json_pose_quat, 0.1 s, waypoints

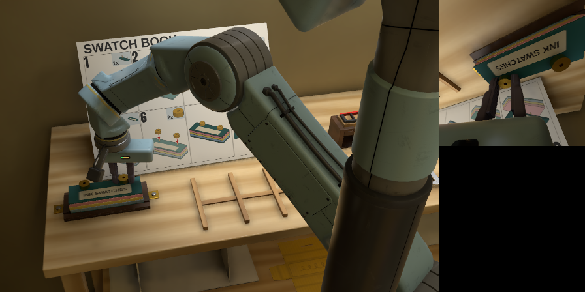R 561 366 53, 0 0 -100, 20 98 0, 21. Base. Camera -272 338 763, 77 -17 -62, -22 -98 0
{"arm": {"position": [0.561, 0.366, 0.053], "rotation": [0.002, 0.103, 0.995, 0.002], "gripper": 0.021}, "base": [0.000, 0.000, 0.000]}

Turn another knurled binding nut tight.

{"arm": {"position": [0.567, 0.362, 0.053], "rotation": [-0.001, 0.454, 0.891, 0.004], "gripper": 0.011}, "base": [0.000, -0.001, 0.000]}
